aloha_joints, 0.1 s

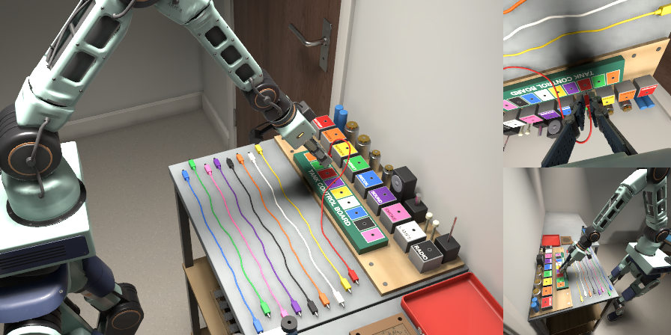R joints -2 34 2 114 0 -3 -1, 631 43 93, 57 5 -82, -9 100 0, 11. Torso joints 398. Base. Camera 159 -909 1009, 22 71 -67, 95 -30 0
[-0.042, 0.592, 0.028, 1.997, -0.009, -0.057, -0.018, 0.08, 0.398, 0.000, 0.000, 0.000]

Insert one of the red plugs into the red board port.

[-0.043, 0.607, 0.027, 1.996, -0.008, -0.070, -0.018, 0.00, 0.398, 0.000, 0.000, 0.000]
